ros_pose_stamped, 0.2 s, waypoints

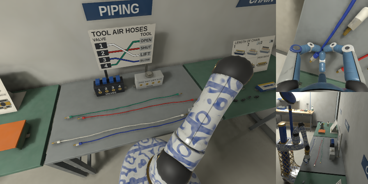R 333 -369 851, 1 -7 -100, 100 1 0, 7, tips 0 -12 134, 10 6 134, -9 6 134. Base. Camera 15 132 1605, 63 -16 -76, -25 -97 0
pose: {position: {x: 0.3328, y: -0.3688, z: 0.8515}, orientation: {x: 0.704, y: 0.710, z: -0.022, w: 0.025}}
gripper: {position: 0.0073}
thumb: {thumb_x: 0.0000, thumb_y: -0.0123, thumb_z: 0.1343}
index: {index_x: 0.0103, index_y: 0.0064, index_z: 0.1340}
middle: {middle_x: -0.0086, middle_y: 0.0061, middle_z: 0.1345}
base: {forward: 0.0000, left: 0.0000, turn_left: 0.000}

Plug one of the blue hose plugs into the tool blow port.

pose: {position: {x: 0.3328, y: -0.3689, z: 0.8499}, orientation: {x: 0.704, y: 0.710, z: -0.022, w: 0.025}}
gripper: {position: 0.0000}
thumb: {thumb_x: 0.0000, thumb_y: -0.0063, thumb_z: 0.1303}
index: {index_x: 0.0033, index_y: 0.0024, index_z: 0.1290}
middle: {middle_x: -0.0016, middle_y: 0.0011, middle_z: 0.1285}
base: {forward: 0.0002, left: 0.0001, turn_left: 0.000}
